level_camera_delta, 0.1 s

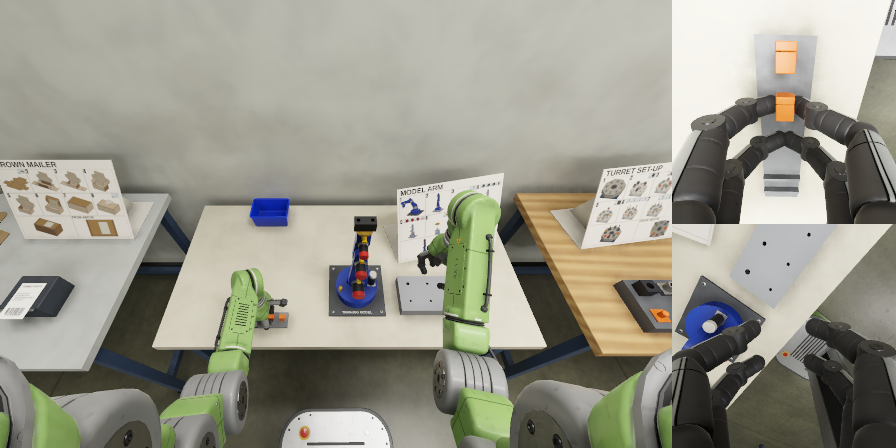R 271 682 360, 0 100 -1, 63 0 -78, 38, tips 18 -27 146, 18 27 147, -18 26 147, -18 -27 146. L -238 947 335, 0 100 0, 0 0 -100, 8, tips 18 12 146, 18 -12 146, -18 -4 145, -18 6 145. Base. Head 0 52. Camera 981, 0 79 61, 100 0 0

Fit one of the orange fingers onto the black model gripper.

R500500500500500500501t500500500i500501500m500500500r500500501 L500489500500500500492t500479490i500530483m500528482r500472482 B500500500
